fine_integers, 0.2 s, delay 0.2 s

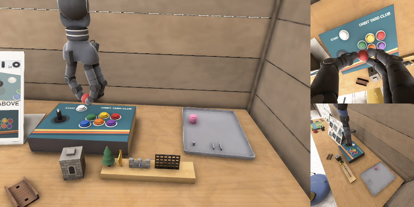R 439 -711 149, 0 0 -100, -92 -40 0, 22, tips 0 -23 176, 15 22 177, -15 21 178. Base. Camera -149 -472 443, 65 -60 -47, -67 -75 3
43927,-71145,14916,-26288,17162,-31,2241,0,-2315,17607,1517,2209,17741,-1517,2141,17784,0,0,0

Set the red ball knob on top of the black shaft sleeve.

49542,-64521,14372,-28117,13990,6,744,0,-1215,17207,1517,1309,17441,-1517,1243,17484,0,0,-2
